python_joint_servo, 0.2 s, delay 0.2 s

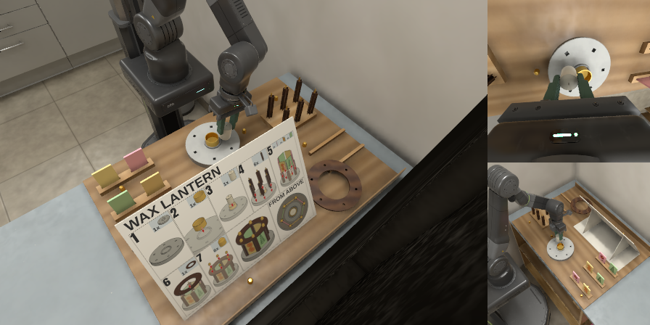R joints -11 32 104 -11 49 18, 460 -23 94, -6 -16 -99, 1 -99 16, 33. Torso joints 462. Base. Camera 944 -339 760, -44 35 -83, 61 79 1
arm.servo_j([-0.185, 0.563, 1.824, -0.191, 0.850, 0.312])
arm.gripper.move(0.033)
torso.move(0.462)
base.move(0.000, 0.000, 0.000)

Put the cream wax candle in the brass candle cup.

arm.servo_j([-0.013, 0.457, 1.844, -0.007, 0.846, 0.020])
arm.gripper.move(0.030)
